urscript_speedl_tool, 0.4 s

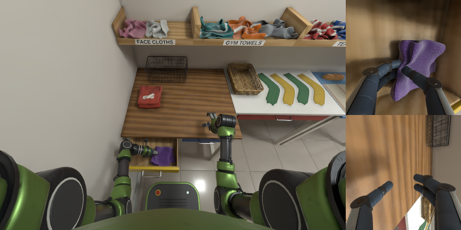R 247 767 458, -9 62 78, 1 -78 62, 43, tips 0 -31 146, 12 30 147, -12 30 147. L -131 950 273, 39 92 10, 92 -39 -6, 1, tips 0 4 143, 12 -13 147, -12 -15 144. Base. Head 0 57. Camera 1639, 0 84 54, 100 0 0

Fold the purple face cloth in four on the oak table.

speedl(in_tool([0.000, 0.000, 0.000, 0.00, 0.00, 0.00]), a=5) # right
rq_move(167) # right
set_thumb([0.000, 0.000, 0.000]) # right
set_index([0.000, 0.000, 0.000]) # right
set_middle([0.000, 0.000, 0.000]) # right
speedl(in_tool([0.000, 0.000, 0.000, 0.00, 0.00, 0.00]), a=5) # left
rq_move(201) # left
set_thumb([0.000, 0.109, 0.044]) # left
set_index([0.000, -0.091, 0.031]) # left
set_middle([0.000, -0.054, 0.020]) # left
set_base([0.000, 0.000, 0.000])
set_head([0.00, 0.00])
